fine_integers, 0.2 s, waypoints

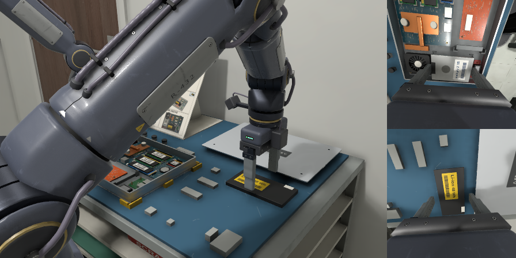R 561 -203 45, 1 0 -100, 100 0 1, 86. L 420 226 49, 0 0 -100, -100 0 0, 99. Base. Camera -31 -531 431, 69 61 -39, 66 -75 -2
56099,-20334,4498,22192,22162,39,8594,42037,22649,4918,-22180,22238,89,9930,0,0,0

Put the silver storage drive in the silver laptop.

56058,-20370,3214,22185,22165,45,8594,41982,22598,4351,-22189,22232,88,9446,-6,4,2
